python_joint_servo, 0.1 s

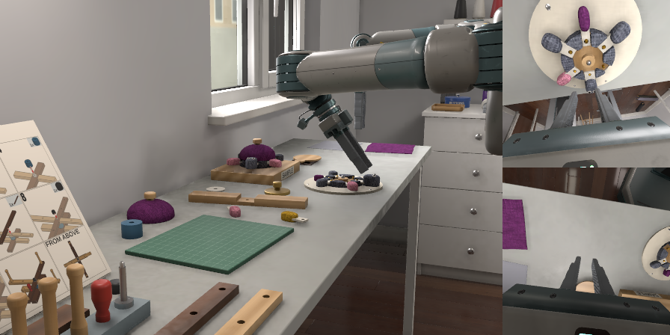R joints 101 55 -104 84 -83 86 -164, 654 -449 931, 0 0 -100, -20 98 0, 27. L joints 85 1 -98 71 -56 85 79, 492 -134 864, -57 -15 -81, 22 -98 2, 44. Torso joints 655. Base. Camera -184 1384 1195, 56 -80 -20, -82 -57 -1
right.servo_j([1.763, 0.965, -1.813, 1.468, -1.457, 1.497, -2.860])
right.gripper.move(0.027)
left.servo_j([1.483, 0.010, -1.703, 1.243, -0.980, 1.488, 1.375])
left.gripper.move(0.044)
torso.move(0.655)
base.move(0.000, 0.000, 0.000)

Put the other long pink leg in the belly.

left.servo_j([1.520, 0.140, -1.700, 1.366, -1.042, 1.493, 1.265])
